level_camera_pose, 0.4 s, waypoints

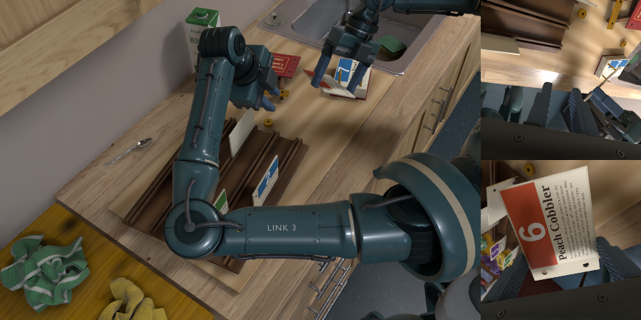R 152 703 805, -41 85 -34, 84 49 23, 89. L 9 633 696, 37 87 32, 31 -44 84, 24. Base. Camera 878, -6 76 65, 100 8 0
R538676451459585466584549523089 L502658424537587532531456584024 B500500500

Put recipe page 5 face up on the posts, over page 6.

R551682481479596483598521499084 L487666413527593523496477597024
